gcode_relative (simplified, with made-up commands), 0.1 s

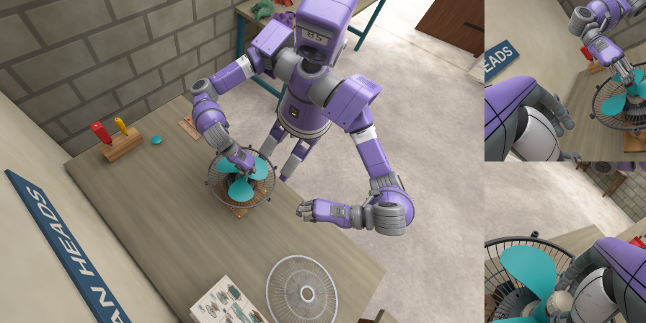R 399 31 227, 0 0 -100, -44 90 0, 22, tips 16 28 124, 24 65 125, 6 65 125, -11 43 55. L 420 322 350, 15 -27 -95, -47 83 -31, 28, tips 15 -25 124, 24 -69 125, 6 -68 125, -10 -40 66. Base. Camera 760 291 1040, -41 -30 -86, -70 71 8

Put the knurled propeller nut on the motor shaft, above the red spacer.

T1 G91 G1 X-0.4 Y-0.1 Z0.0 A-0.1 B0.0 C-11.6 S7.2
T2 G91 G1 X0.0 Y0.0 Z0.0 A0.0 B0.0 C0.0 S28.4
